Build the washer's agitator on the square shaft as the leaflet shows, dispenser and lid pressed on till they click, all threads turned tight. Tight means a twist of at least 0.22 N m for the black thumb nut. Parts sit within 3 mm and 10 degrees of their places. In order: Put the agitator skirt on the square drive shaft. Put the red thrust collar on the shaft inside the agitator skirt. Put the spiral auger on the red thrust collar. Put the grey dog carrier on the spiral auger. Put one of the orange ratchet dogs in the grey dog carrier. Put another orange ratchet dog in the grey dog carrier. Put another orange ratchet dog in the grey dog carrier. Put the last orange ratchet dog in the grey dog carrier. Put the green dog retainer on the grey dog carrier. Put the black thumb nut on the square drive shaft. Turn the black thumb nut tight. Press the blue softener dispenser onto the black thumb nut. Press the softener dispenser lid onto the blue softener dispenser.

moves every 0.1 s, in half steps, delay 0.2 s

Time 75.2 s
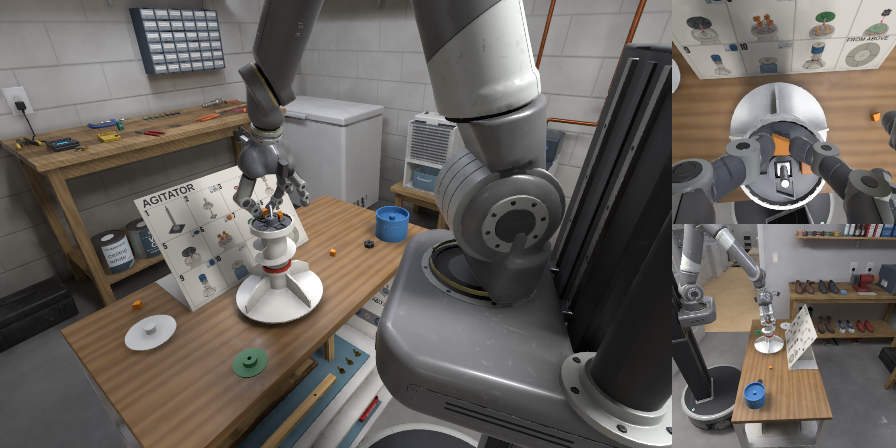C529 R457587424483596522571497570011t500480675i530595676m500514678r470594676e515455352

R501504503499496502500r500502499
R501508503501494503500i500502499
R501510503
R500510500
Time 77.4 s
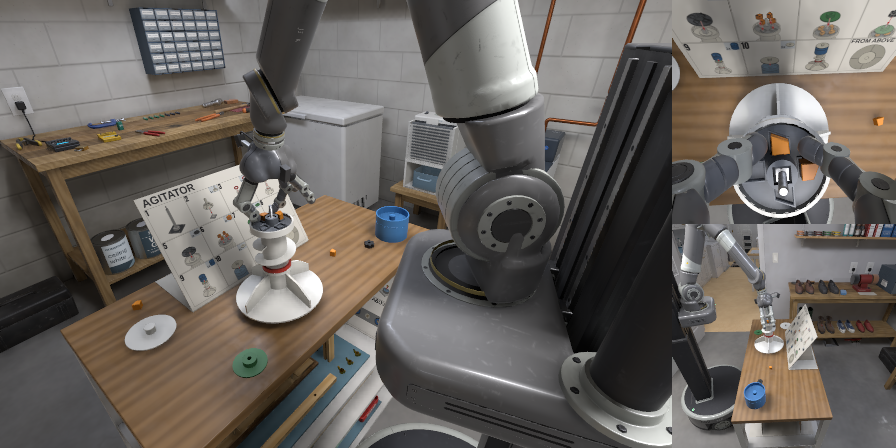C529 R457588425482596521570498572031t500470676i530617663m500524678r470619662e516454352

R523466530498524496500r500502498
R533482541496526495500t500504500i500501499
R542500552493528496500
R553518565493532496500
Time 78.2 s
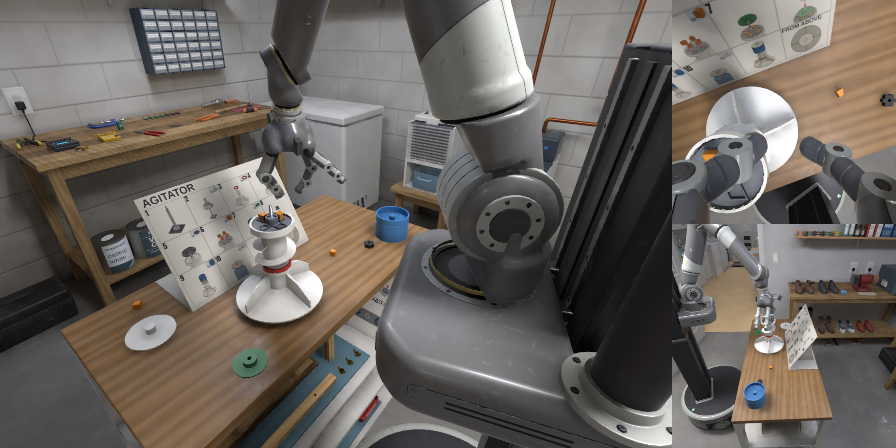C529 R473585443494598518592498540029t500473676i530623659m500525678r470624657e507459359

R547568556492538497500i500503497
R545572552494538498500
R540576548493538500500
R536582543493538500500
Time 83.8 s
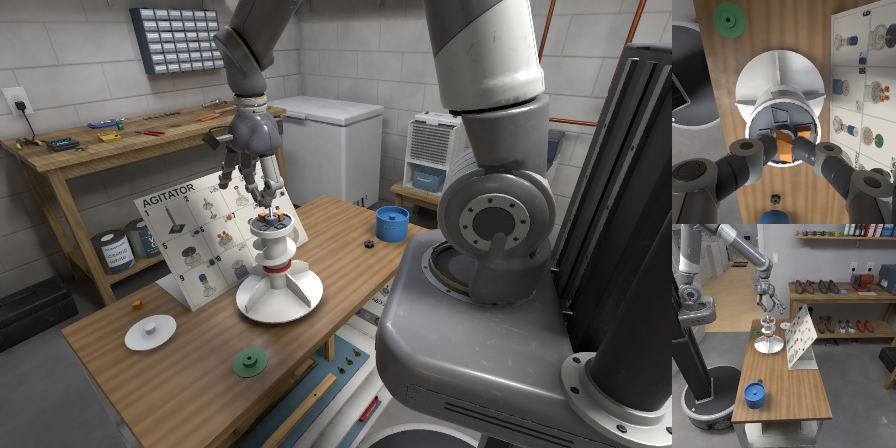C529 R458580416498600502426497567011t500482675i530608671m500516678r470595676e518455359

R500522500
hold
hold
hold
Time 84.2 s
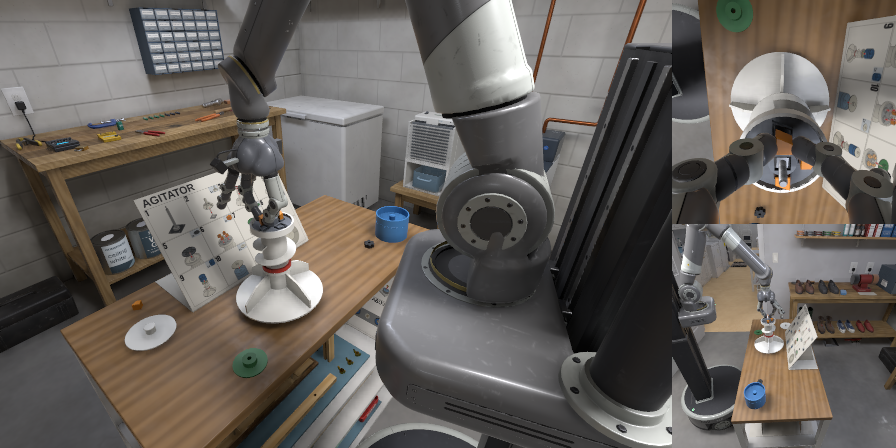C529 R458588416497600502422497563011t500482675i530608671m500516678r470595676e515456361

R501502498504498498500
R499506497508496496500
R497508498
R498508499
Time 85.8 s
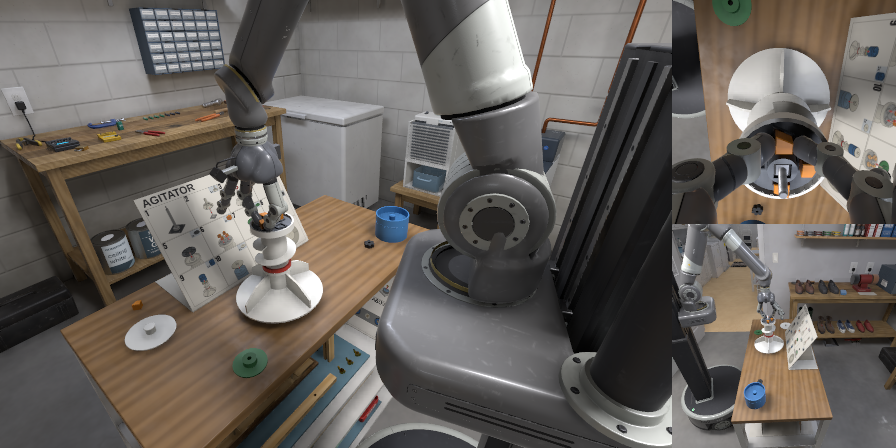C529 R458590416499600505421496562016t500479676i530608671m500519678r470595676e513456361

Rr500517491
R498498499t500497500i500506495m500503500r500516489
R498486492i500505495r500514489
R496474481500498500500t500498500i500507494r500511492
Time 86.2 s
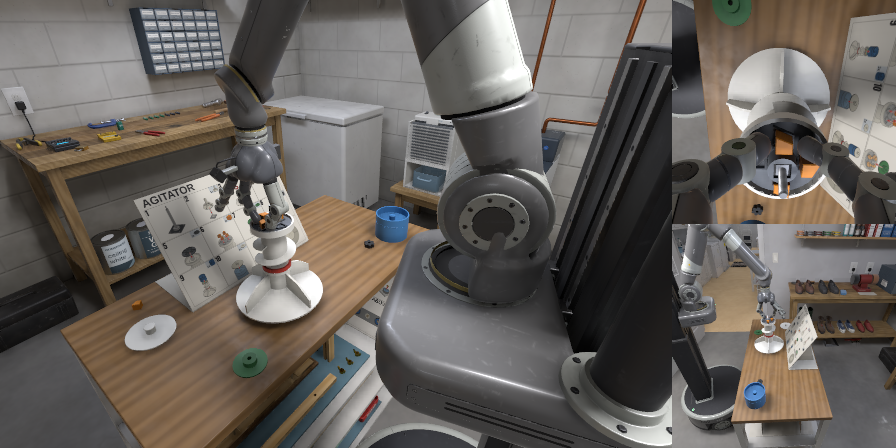C529 R458590416499600505421496562025t500475676i530617664m500523678r470611668e513456361

R486476452498490499500i500507494
R475488423498482499500r500503498
R468498408501476498500i500502498
R466504404501474498500
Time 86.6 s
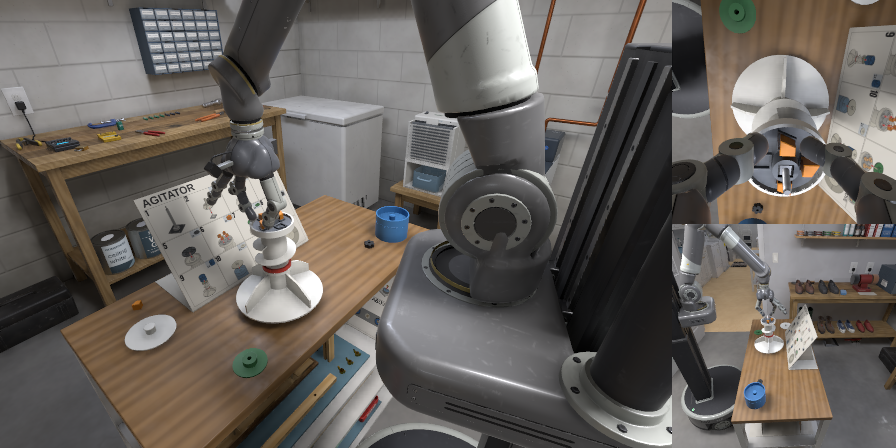C529 R456586410498600505419496559029t500473676i530623659m500525678r470624658e516455358

R463510405498472499500
R458514409498468499500
R451516412498466499500
R446520415496464499500
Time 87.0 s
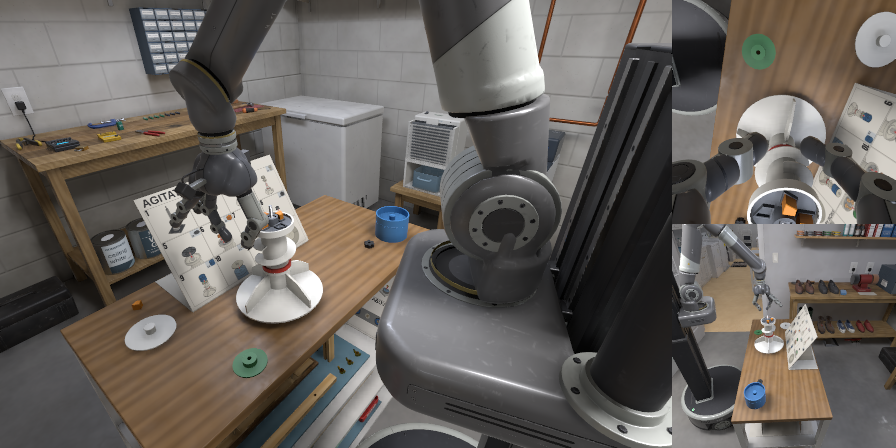C529 R447587387499600505408497539029t500473676i530625657m500525678r470625657e516454352

R444524422496462499500
R440526431498462499500
R437530440498460499500
R431534451497460501500
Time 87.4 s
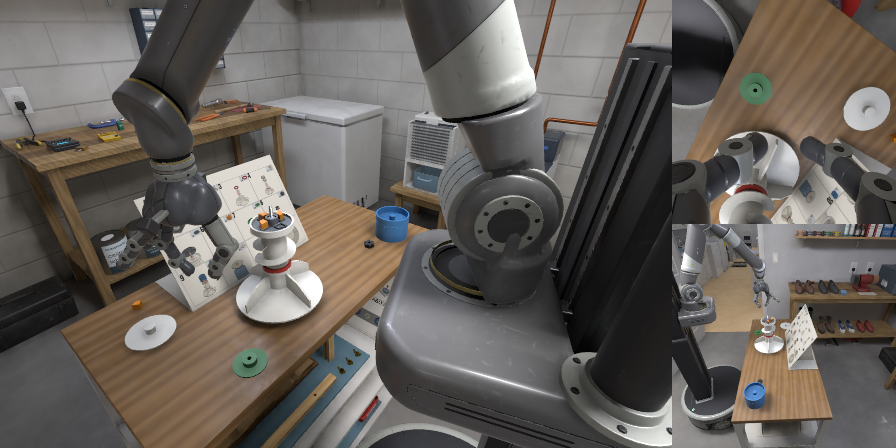C529 R435592369499600503401499511029t500473676i530625657m500525678r470625657e506458349

R426538470499458502500
R424540487500458500500
R425542505498458499500
R425542522498458499500
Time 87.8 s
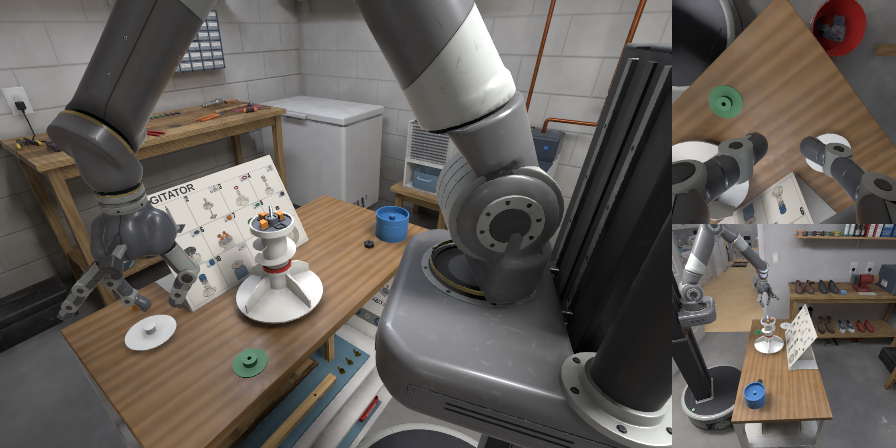C529 R421599360499600502401500483029t500473676i530625657m500525678r470625657e495464350

R427542537499458502500
R429542548499456502500
R433542561500458500500
R436542570502460501500
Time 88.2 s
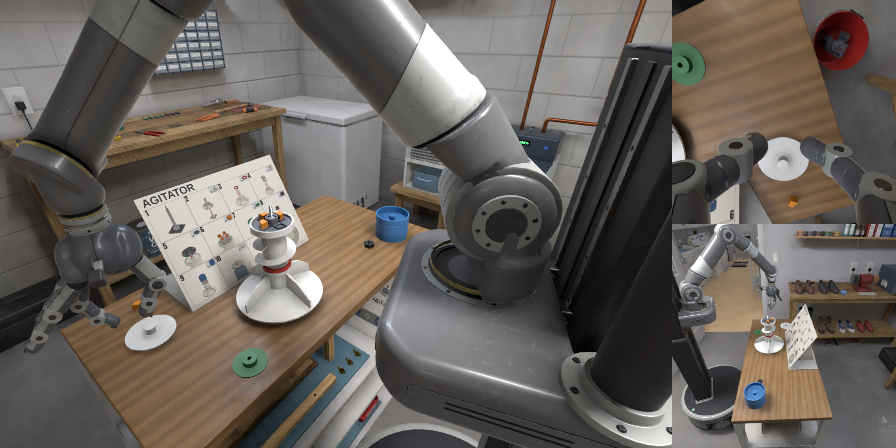C529 R402609365501600501415501448029t500473676i530625657m500525678r470625657e477480358

R441540576502460501500
R446538580502460501500
R450538582500464500500
R454538582500466500500
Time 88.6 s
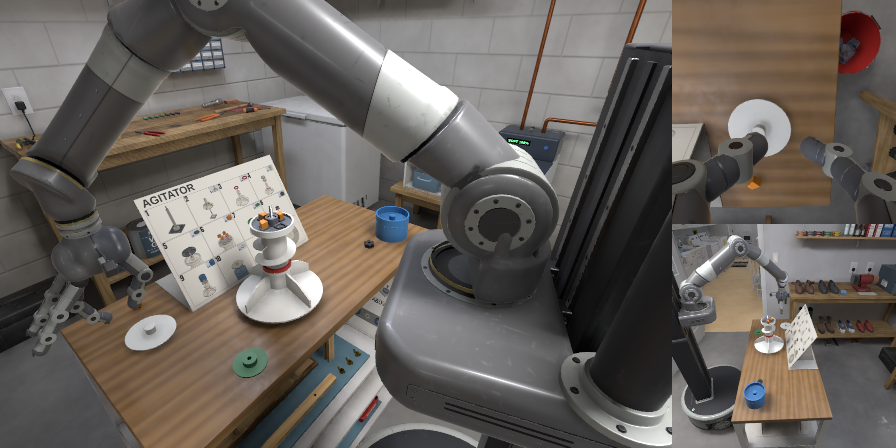C529 R388619380501600502436503423029t500473676i530625657m500525678r470625657e467496369

R457540585501466503500
R459540583501468503500
R466538576502470501500
R473536561502474501500
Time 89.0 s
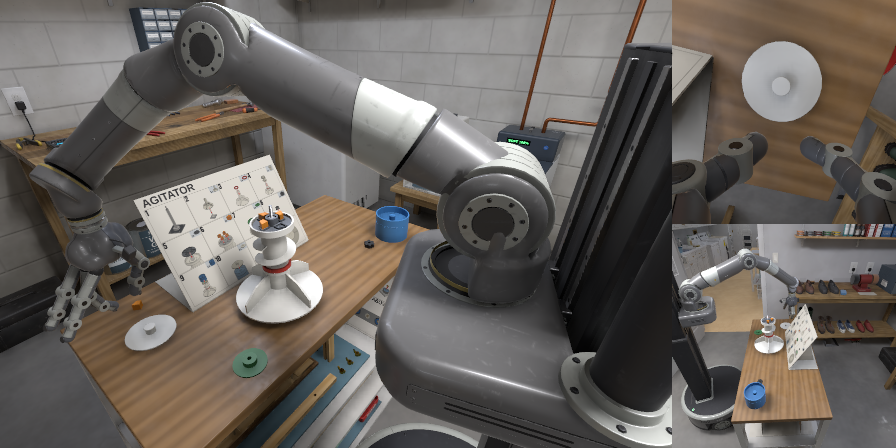C529 R380626397502600502456502410029t500473676i530625657m500525678r470625657e463509377

R483532544502476501500
R489528527503480502500
R494518513503490502500
hold
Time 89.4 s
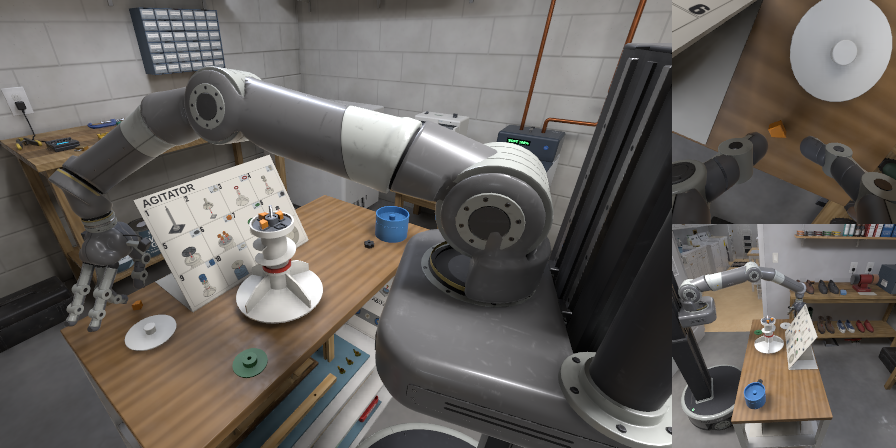C529 R374634411502600502476503403029t500473676i530625657m500525678r470625657e459526383

hold
R500498500500500500500
hold
hold
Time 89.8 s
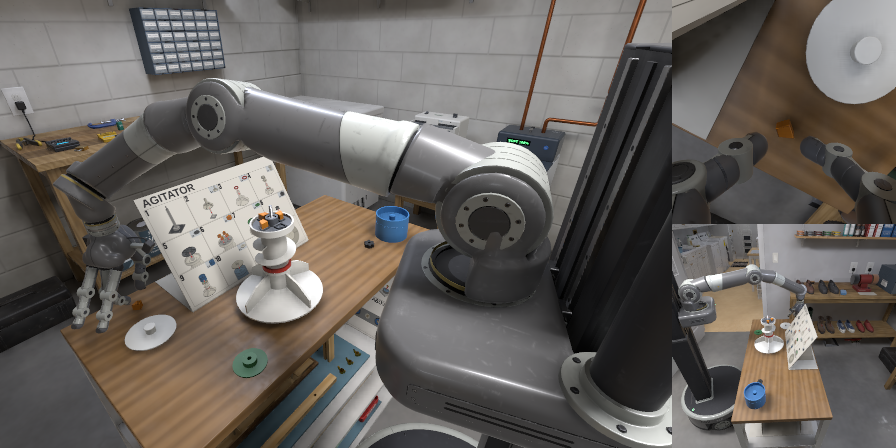C529 R373637412501600504481504402029t500473676i530625657m500525678r470625657e459529383

R500512500500496500500
R500524500500494500500
R500532500
R500532500t500504500m500495500
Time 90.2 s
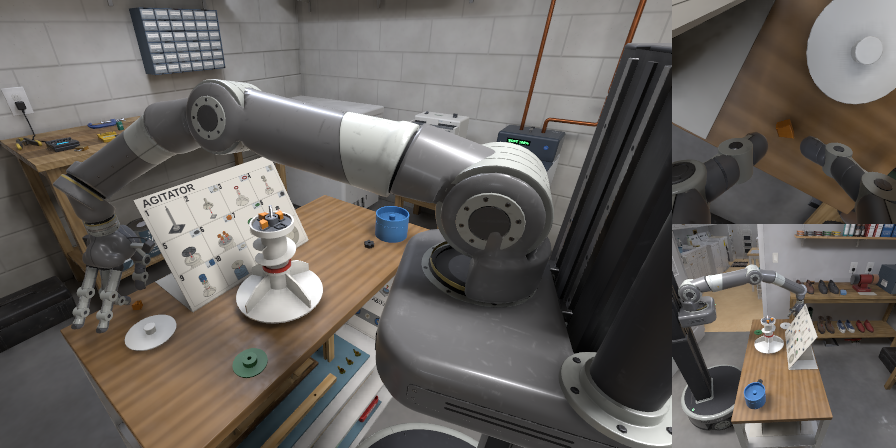C529 R373638412501600504483504402029t500473676i530625657m500525678r470625657e459531383

R500526500t500505500
R500520500t500505500m500495500
R500510500t500505500m500494500
Rt500505500m500495500
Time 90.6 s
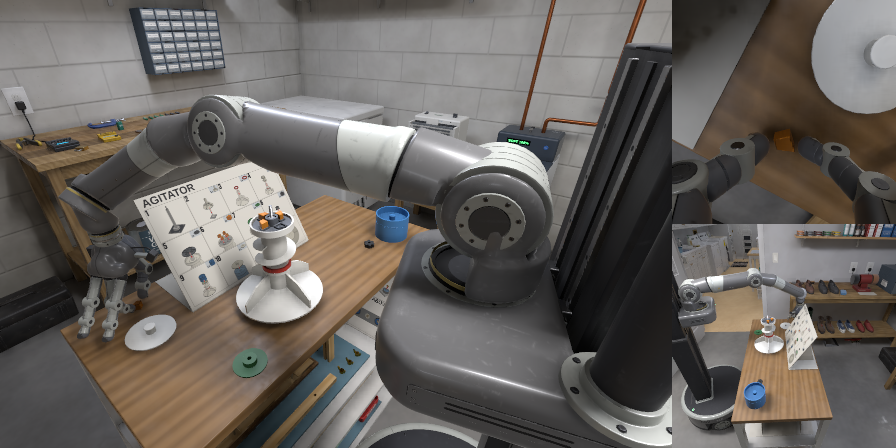C529 R373644412501600504484504401023t500476676i530625657m500522678r470625657e458534383

Rt500505500m500495500
Rt500501500m500498499
Rt500504498i500497503m500491496r500499501
Rt500508496i500493506m500485493r500495505
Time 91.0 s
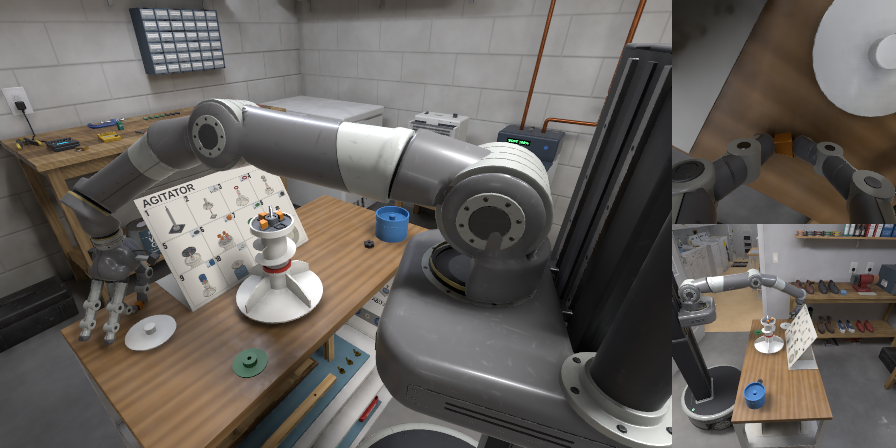C529 R373645412501600504484504401014t500480676i530625657m500518679r470625657e458535383

R501498498t500511495i500493506m500482492r500491508
R502476497500502500500i500492506m500483493r500492507
R503452492500506500500i500492506r500492506
R509438480500518500500i500492506r500492506
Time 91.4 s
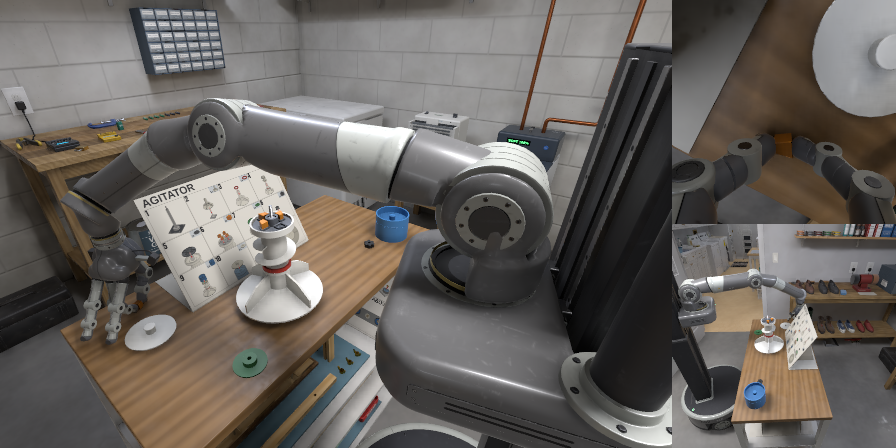C529 R373645412501600504484504401011t500481675i530619662m500516677r470620661e458535383

R517438461500530500500i500492505
R525434445500538500500i500492505r500498501
R532434435498544499500i500492505
R537436431498548499500i500492505
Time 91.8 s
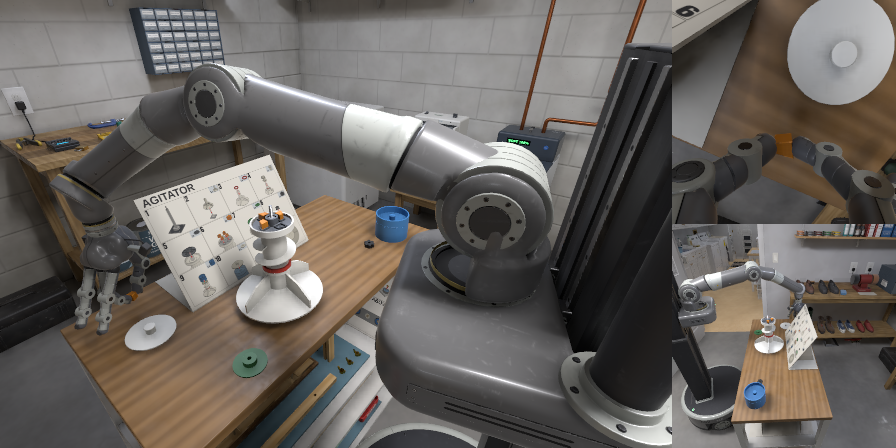C529 R375633407501600504470504405011t500482675i530610669m500516677r470609670e460521381

R542438427498550499500r500497502
R545440426499552497500r500495503
R546442428499556497500
R549442431499560497500
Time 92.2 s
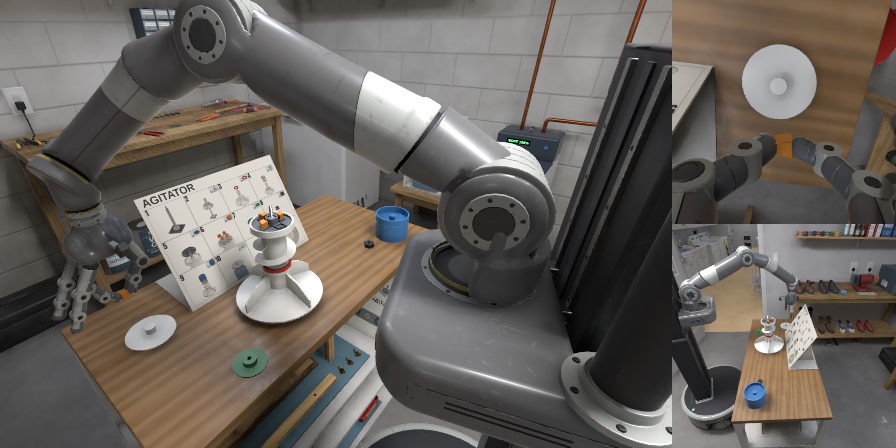C529 R384617390501600503434503425011t500482675i530600675m500516677r470606671e467496370

R553442432498562499500
R558442435498564499500r500498501
R560442439499566497500
R563442446499568497500
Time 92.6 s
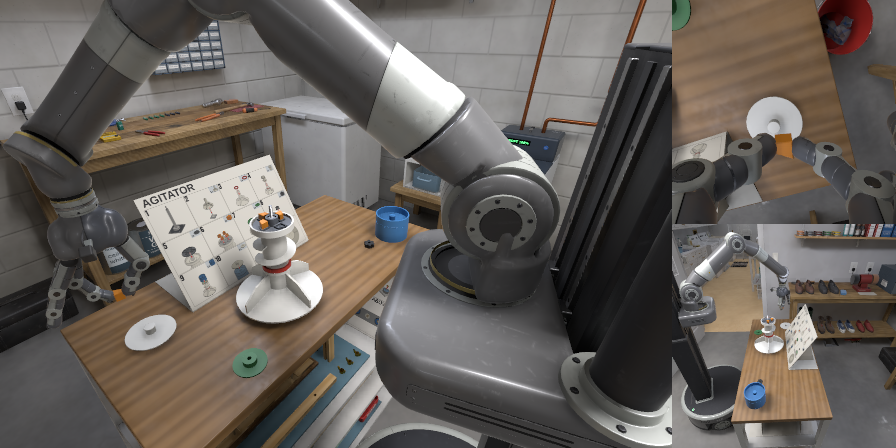C529 R395604374502600502407502463011t500482675i530599675m500516677r470603673e477479358

R568442452498568499500
R573442463498568499500r500498501
R574442475498570496500
R573446489498572496500
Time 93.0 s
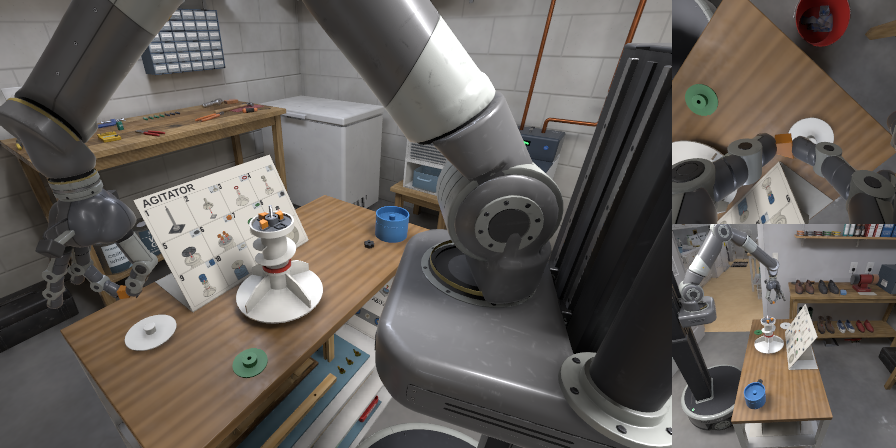C529 R408593364502600500400502508011t500482675i530599675m500516677r470602674e488469351

R572450500499572497500
R575452514499570497500
R575454529498570499500
R572462544498568499500
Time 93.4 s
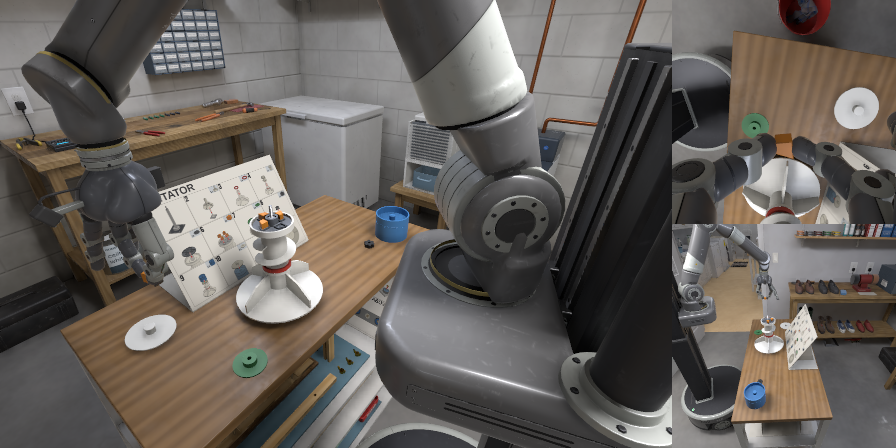C529 R427580360502600498424503565011t500482675i530599675m500516677r470600675e510456346

R567468555499568497500
R563474564499568497500
R561478575499566497500
R557484584501562498500
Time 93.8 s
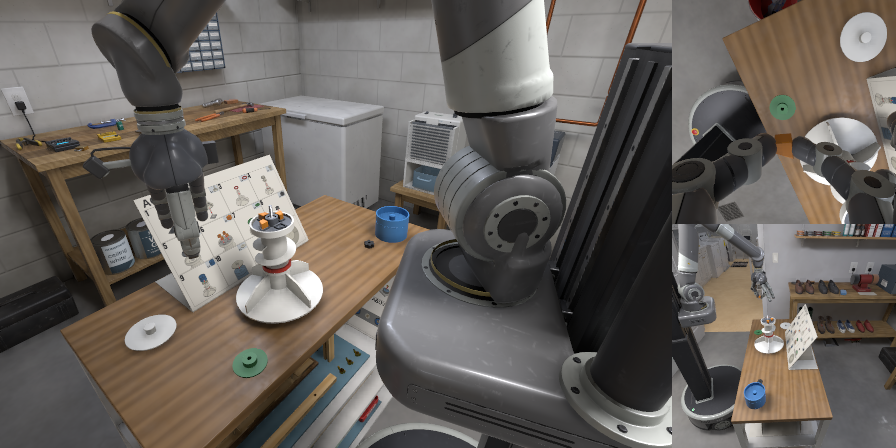C529 R443572370500600496469503595011t500482675i530599675m500516677r470600675e525451347

R552490588501560498500
R546498589501560498500
R543506590501558498500
R539514589501552498500
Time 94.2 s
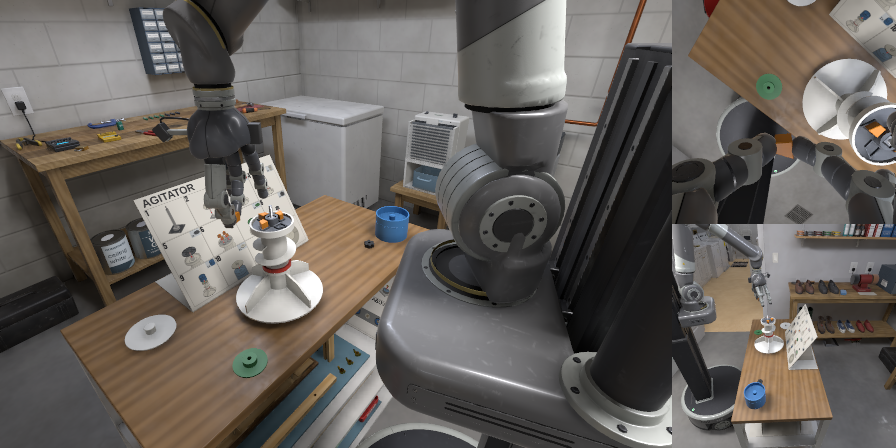C529 R455569389498600496517504598011t500482675i530599675m500516677r470600675e532450350

R533520587501548498500
R527530578501546498500
R521540565501542498500
R516548544502538501500
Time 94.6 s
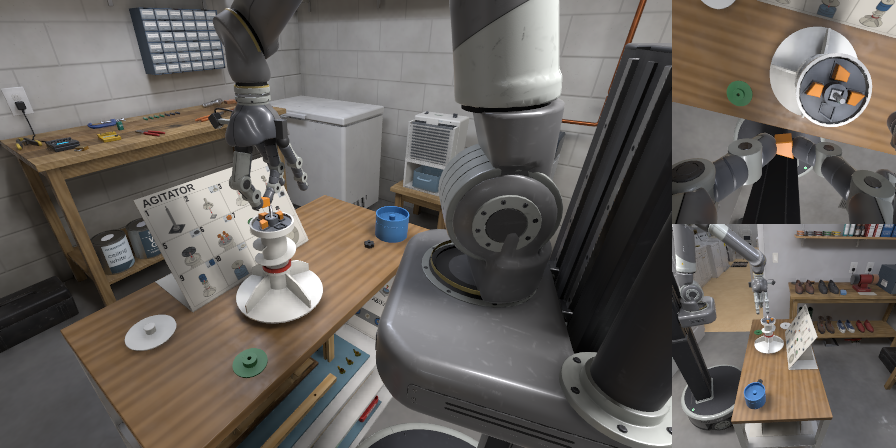C529 R463571406498600497551504586011t500482675i530599675m500516677r470600675e528451352

R509552526502532501500
R504548512503518499500
R499540504
R498524499
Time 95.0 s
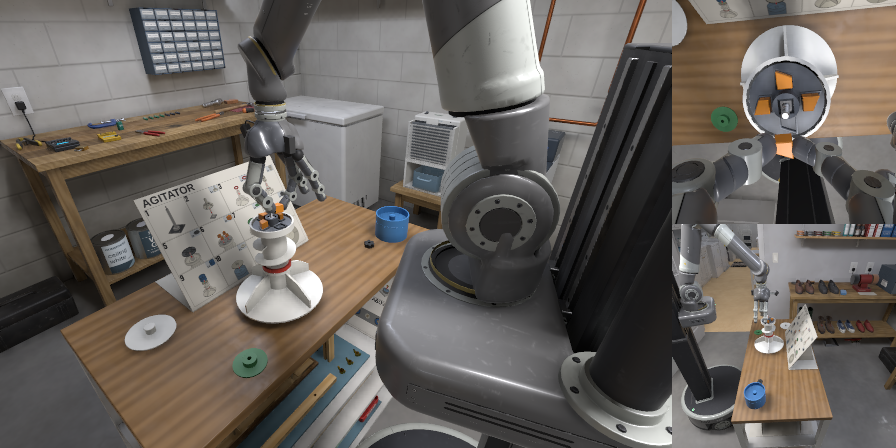C529 R467583417498600497575504566011t500482675i530599675m500516677r470600675e517455357

R501506498
hold
hold
R498504499502496501500
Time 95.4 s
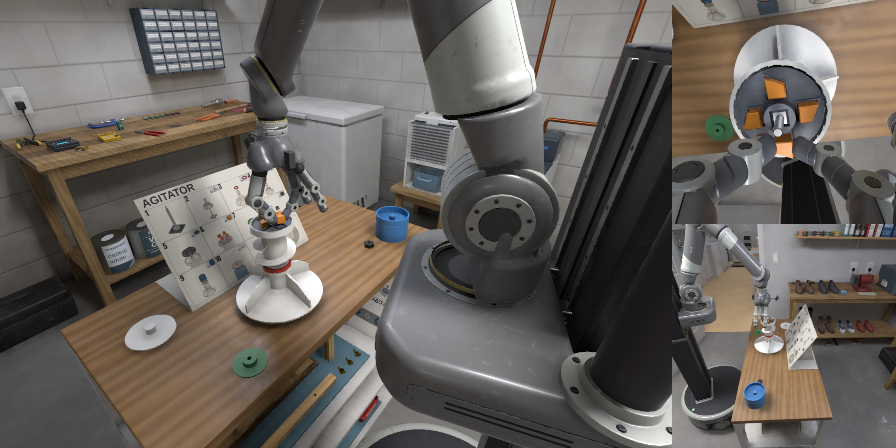C529 R467587417498600498576503565011t500482675i530599675m500516677r470600675e515455358

R498508499503492499500
R500508500
R500510500
R500510500
